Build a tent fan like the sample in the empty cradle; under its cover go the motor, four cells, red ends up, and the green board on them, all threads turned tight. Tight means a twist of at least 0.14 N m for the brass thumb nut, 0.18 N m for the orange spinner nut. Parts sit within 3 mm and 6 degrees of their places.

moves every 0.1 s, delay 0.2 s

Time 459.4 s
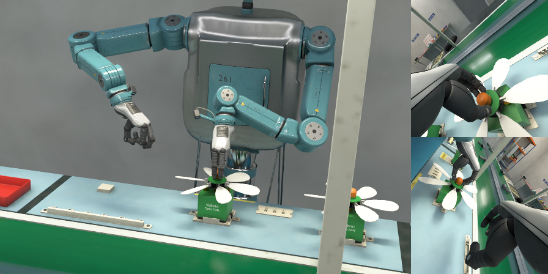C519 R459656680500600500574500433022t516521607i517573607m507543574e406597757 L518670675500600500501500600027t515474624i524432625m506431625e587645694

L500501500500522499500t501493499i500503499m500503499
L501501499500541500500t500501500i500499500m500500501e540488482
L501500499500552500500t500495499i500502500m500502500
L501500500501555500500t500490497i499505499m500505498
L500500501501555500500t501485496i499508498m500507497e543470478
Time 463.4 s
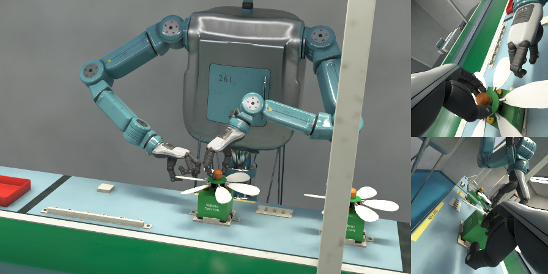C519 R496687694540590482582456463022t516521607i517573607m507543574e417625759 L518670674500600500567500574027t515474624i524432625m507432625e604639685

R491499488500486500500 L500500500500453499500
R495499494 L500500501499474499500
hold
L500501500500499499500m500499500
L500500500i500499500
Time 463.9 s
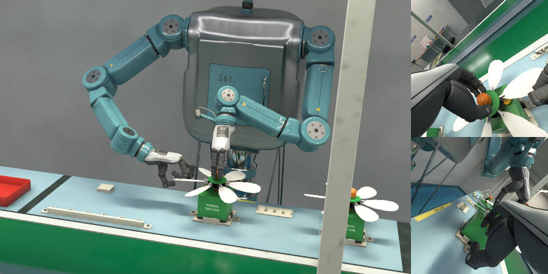C519 R491687688544590491588455482022t516521607i517573607m507543574e420627752 L518670674500600500501500600027t515474624i524432625m507432625e588644693

hold
Lt500499500i500501500m500502500
Li500501500m500501500
L500500500500502500500t500494499i499503500m500503499
L500500500500518500500t500498500i500503500m500503500
L500500500500539500500t500497499i500501499m500503499e537488482
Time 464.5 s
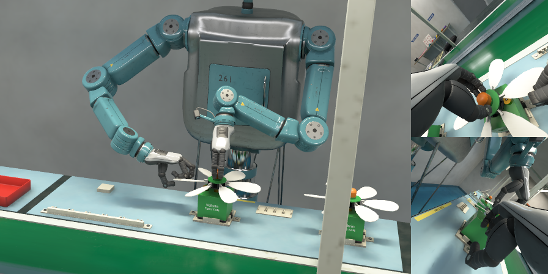C519 R492687688543590491588456482022t516521607i517573607m507543574e420626752 L518670675500600500501500600026t515473624i524433625m507433625e587644693

L501500499500551500500t500492498i500503499m500505498
L501500500500554500500t501486496i499505498m499506497
R500500500 L500500500500555500500i499506499
L500500500500555501500t500488497i499507499e536466478
L501500500501555501500m500504499
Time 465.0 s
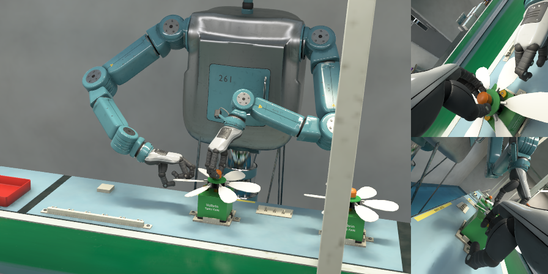C519 R492687688543590491588456482022t516521607i517573607m507543574e419626752 L518671674501600499569500573020t516470623i524434625m506436624e608635682

L501500500501555500500t500488497i499508498m500505499
L500500500501553500500i499509498
L500500499501551501500
L500500499501551500500
L500500499500552500500t500490497i499506498m500503499
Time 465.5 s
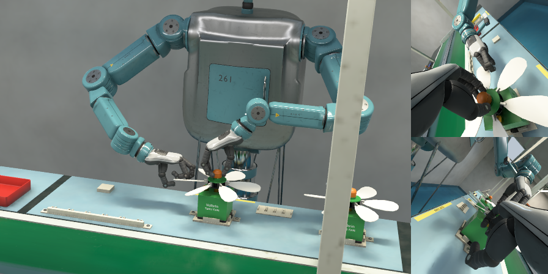C519 R492687688543590491588456482022t516521607i517573607m507543574e420626752 L518671674501600499599499484019t515470624i524434625m506437624e612618671

L499500500500554500500t500492498i499505499
L499500500501555500500t500493499i499504499m501502500
L499500500500555500500i499505499
L500500500500554500500t500494499e448488498
L500500500500541500500t500495498i500504499m500501499
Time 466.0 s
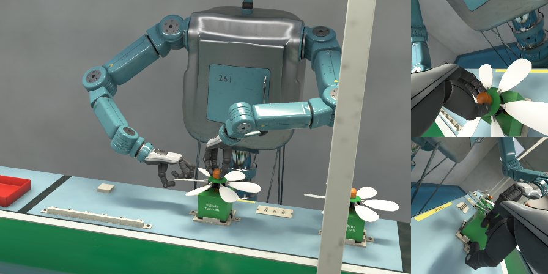C519 R492687688543590491588456482022t516521607i517573607m507543574e420626752 L518671674500600500544500410020t515470624i523434625m506436625e590614667

L500500500500520500500t500497499i500502500
Lt500498499m500499500
Li500502499
Li500503499m500501500
Li500502499m500501500
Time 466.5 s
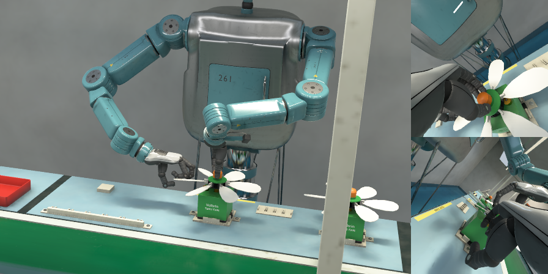C519 R492687688543590491588456482022t516521607i517573607m507543574e420626752 L518670674499600501499501400021t515471624i524434626m507435625e580611668

Lt500499500i500501500
L500500500500494500500t500501500i500499500m500499500
L500500500500476500500t500502500i500498500m500498500
L501501500500457500500t500502500i500498500m500497500
L502500500500447500500m500498500e552507501
L501500500500446500500
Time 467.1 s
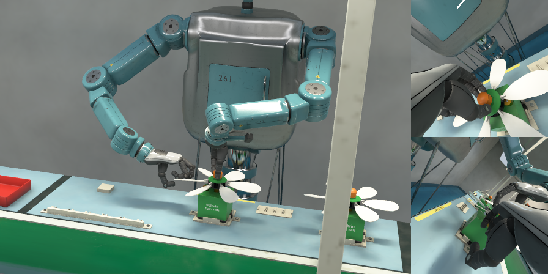C519 R491687688543590491588456482022t516521607i517573607m507543574e420626752 L517671674499600500522500402025t515473624i524433625m507434625e589614667

L500500500500447500500i500499500
L500500501500448501500
L500499501500449501500t500501500e531509511
L500500501500450501500
L499500501501450500500i500501500m500499500
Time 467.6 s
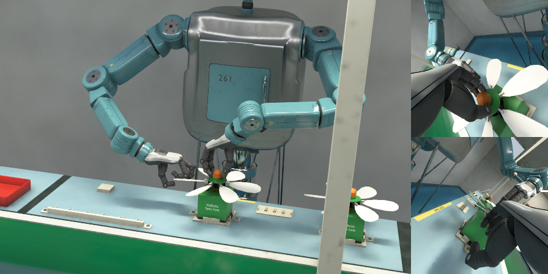C519 R492687688543590491588456482022t516521607i517573607m507543574e420626752 L518671674500600499592499461027t515473624i524431625m507432625e611616670

L499500500500449501500
L499500500499447501500
L499499499499446500500
L499499499500445500500
L499500499500445500500
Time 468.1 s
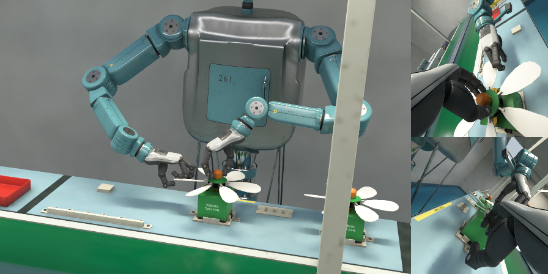C519 R492687688543590491588456482022t516521607i517573607m507543574e420626752 L518671675500600500587500550027t515474624i524432625m507431625e610630679

L500501500500445499500
L500501500499446499500e448519520
L500501501499461499500
L500500500500482499500
hold
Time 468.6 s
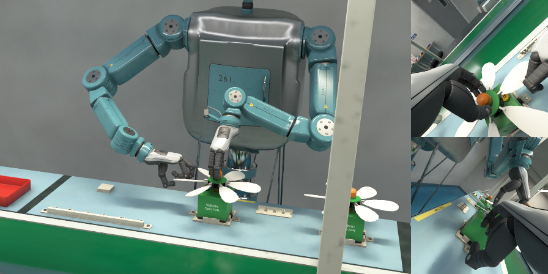C519 R492687688543590491588456482022t516521607i517573607m507543574e420626752 L517670675499600500509500600028t515474624i524432625m507431625e589642690

L500500500500500499500
hold
Lt500497500i500503500m500504500
Lt501498500i500502500m500501500
L500501500500507500500t500501500i500501500
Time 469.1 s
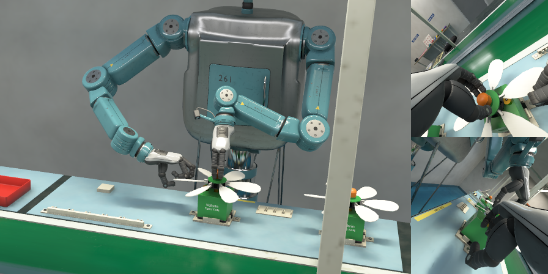C519 R492687688543590491588456482022t516521607i517573607m507543574e420626752 L518670675500600500501500600027t515474624i524432625m507431625e587643691

L500501500500526500500t501500500i500501500m500501500
L501500500500544500500t500494499i499504499m500504499
L501500500500553500500t501487497i499506498m499507498e549477478
L501500500500555500500t501485496i499507498m499507497
L501500500500555500500
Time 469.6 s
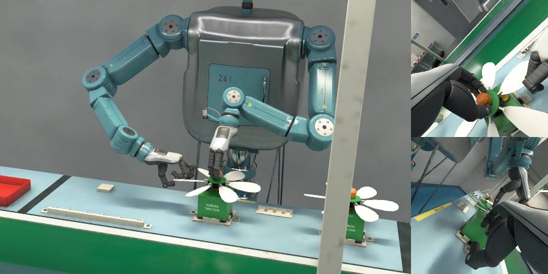C519 R492687688543590491588456482022t516521607i517573607m507543574e420626752 L518671675501600500543500590022t516472624i524435625m507435625e601637684

L501500500501555500500m500507498
L501500499501555500500
L501500499501554501500t500488497e508461477
L500500499501551501500
L500500498501548501500
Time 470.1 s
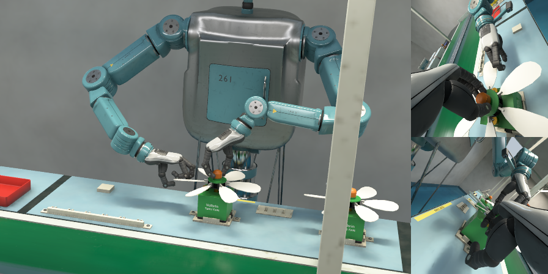C519 R492687688543590491588456482022t516521607i517573607m507543574e420626752 L518671675501600499599499514019t516470624i524436625m506435625e614620673

L500500498501549500500t499490497i499505499m500505498
L500500499500550500500t499492498i499504499
L499500499500552500500t498493498m500504498
L499500499500554500500i500504499m500504499
L499500500500555500500t498493498e448492496
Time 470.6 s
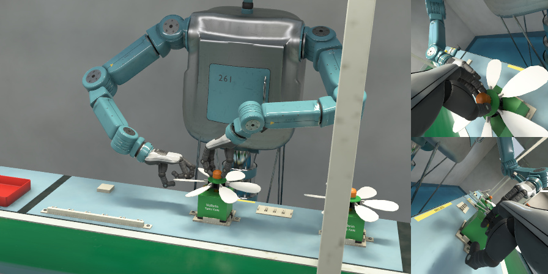C519 R492687688543590491588456482022t516521607i517573607m507543574e420626752 L518671674500600499573500432020t516470624i523436625m506435625e600613667

L499500500500554500500
L499500500500537500500
R500500500 L500499500500516500500
L501500500t499494498i499503499
Lt499494499
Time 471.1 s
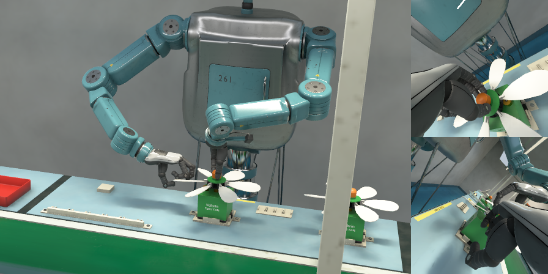C519 R491687688543590491588456482022t516521607i517573607m507543574e419627752 L517671674499600501500501400020t515471624i524436625m506435625e580610667

Li499502500m500504499
Lt500496499i500501500m500502499
Lt500499500i500501500m500501500
L500500500500491500500t500501500i500499500m500499500
L500500500500471500500t500501500i500498500m500498500e528503497
L501500500500454500500t500501500
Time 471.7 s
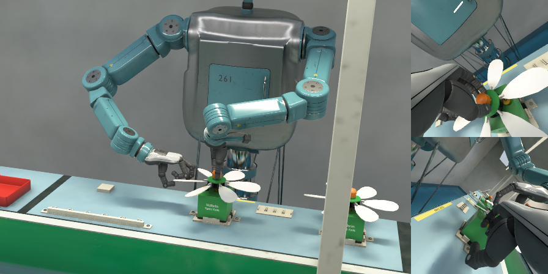C519 R492687688543590491588456482022t516521607i517573607m507543574e420627752 L518671674499600501500501400021t515472624i524436625m506435625e581611667

L501500500500447500500
L500500500500447500500
L500500500500448500500e543499505
L500500501500450501500
L501500501500453501500e529506509
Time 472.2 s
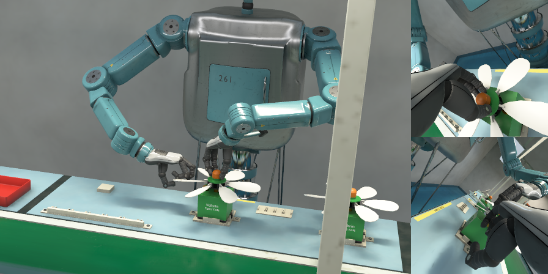C519 R492687688543590491588456482022t516521607i517573607m507543574e419627752 L518671674500600499574499433025t515473624i524434625m506433625e605612667

L501500501501454501500
L500500501501453500500
L499500500500450500500
L499500499499447500500
L499499499499446501500
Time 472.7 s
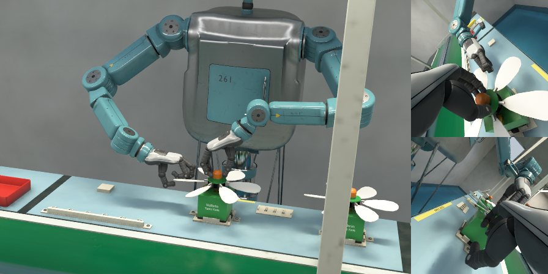C519 R492687688543590491588456482022t516521607i517573607m507543574e419627752 L518671675501600500599499512025t515473624i524434625m506432625e614620672

L499499499499445500500
L499500499500445500500
L499500499500445500500i500499500m500499500
L500501500499445499500t500501500e448522521
L500500501499459498500
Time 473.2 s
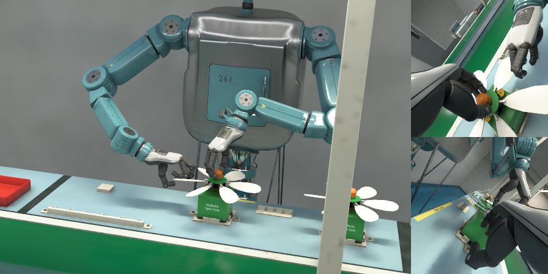C519 R492687688543590491588456482022t516521607i517573607m507543574e419627752 L518671674500600500546500589025t515473624i524434625m506433625e598638684

L500500501500480498500
L500501500i500499500
hold
Lt500501500
Lt500497500i500503500m500503500
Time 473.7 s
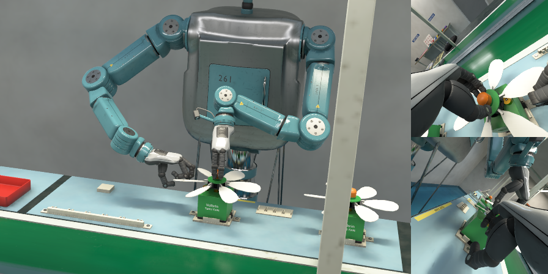C519 R492687688543590491588456482022t516521607i517573607m507543574e420627752 L518671675501600500500500600027t515474624i524433625m506432625e587641688

Li500501500m500502500
L500500500500506501500t501492498i499504499m500504498
L500500500500525501500t500499500i500501500m500501500
L501500499500543500500t501494499i500504499m500504499e542483481
L501500499500552500500t500488497i499507498m500506498
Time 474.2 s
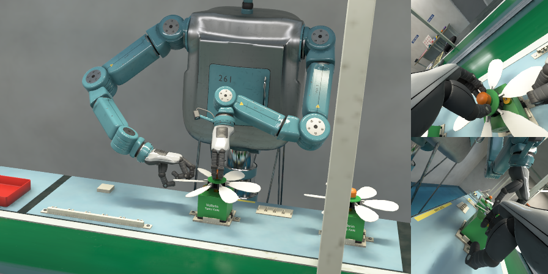C519 R492687688543590491588456482022t516521607i517573607m507543574e420627752 L517671675500600500508500600022t515471624i524434625m506434625e591640687

L501500500500554500500t501486496i499508498m500506498
L500500501500555500500t500486496e541468481
L500500500501555500500t500488497
L501500500501554500500t500489497
L501500500501553501500t500491497i499506498m500503499
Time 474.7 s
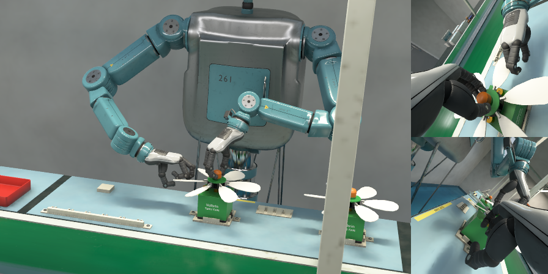C519 R492687688543590491588456482022t516521607i517573607m507543574e420627752 L518671675501600499585500553019t515470624i524434625m506436624e612625675

L500500499501549501500t500492498i499505499e497463479
L500500498501546500500t500493498i499504499m500502499
L500500498501546500500
L500500499501548500500i500505499m500502500
L499500500500550500500
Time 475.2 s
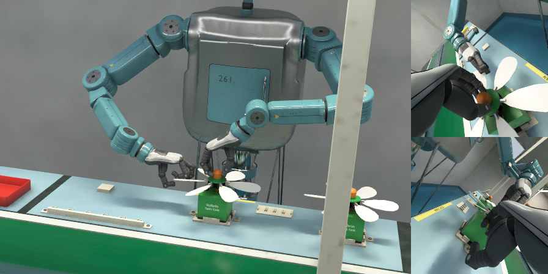C519 R492687688543590491588456482022t516521607i517573607m507543574e419627752 L518671674500600499594499467020t515470624i524434625m506436624e609610666

L499500501500553500500
L499500501500555500500
L499500500500555500500
L500500500500544500500t500494499m500502499e456492502
L500499500500524500500t500495499i499504499
